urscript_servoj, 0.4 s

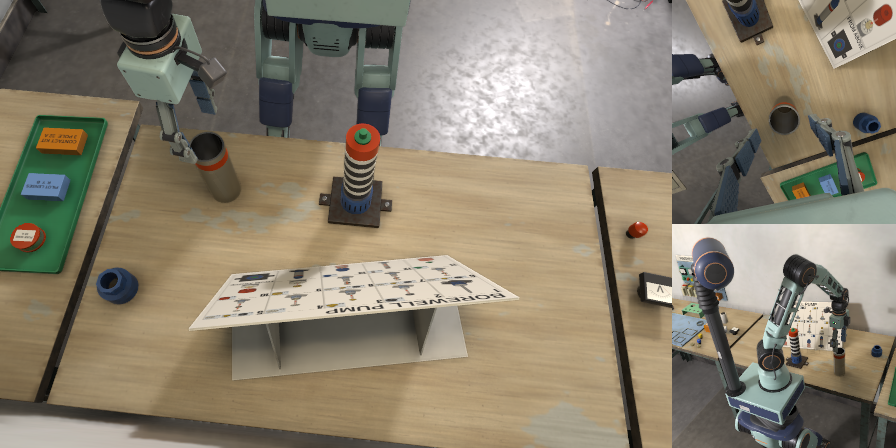R joints 54 22 35 118 -17 46 -91, 405 -162 203, -1 0 -100, 99 -12 -1, 85. Torso joints 367. Base. Camera 799 93 784, -40 -3 -92, -10 99 1
servoj([0.9383, 0.3760, 0.6158, 2.0641, -0.2980, 0.7968, -1.5939])
rq_move(98)
set_torso([0.367])
set_base([0.000, 0.000, 0.0000])

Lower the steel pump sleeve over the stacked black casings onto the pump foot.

servoj([0.9394, 0.3887, 0.6228, 2.0668, -0.3171, 0.7866, -1.6343])
rq_move(119)
set_base([0.000, 0.000, -0.0001])
